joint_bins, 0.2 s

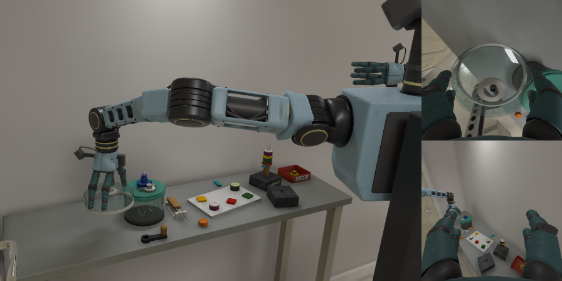R joints 35 42 -11 136 87 -54 85, 420 -48 477, 40 91 -7, 92 -40 2, 112, tips 19 -66 131, 19 66 131, -19 66 131, -19 -66 131. L joints 34 104 -64 66 -67 70 -56, 265 715 142, 0 1 -100, 96 -28 0, 112, tips 19 72 127, 19 -73 127, -19 -73 127, -19 73 127. Torso joints 779. Base. Camera -729 581 648, 94 -14 -33, -13 -99 5

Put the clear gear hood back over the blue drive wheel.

128 128 128 128 128 128 128 255 128 128 128 128 128 128 128 128 128 128 128 128 134 127 148 139 112 147 121 255 128 128 128 128 128 128 128 128 128 128 128 128 128 128 128 128
